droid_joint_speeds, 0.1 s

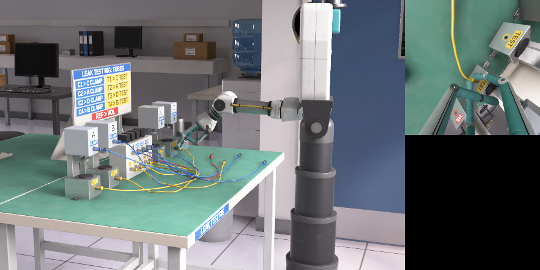R joints -5 37 10 92 36 -48 2, 570 -601 36, 69 -10 -71, 71 -9 70, 36, tips 0 53 154, 9 1 200, -10 -3 200. Torso joints 467. Base. Camera -22 1854 562, 19 -96 -18, -98 -20 0

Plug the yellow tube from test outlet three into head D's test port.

[-0.01, 0.00, 0.01, 0.02, -0.01, 0.00, 0.01, 0.74, 0.000, 0.000, 0.000, -0.007, -0.002, -0.011, 0.006, -0.001, -0.010, 0.000, 0.000, 0.000, 0.00]
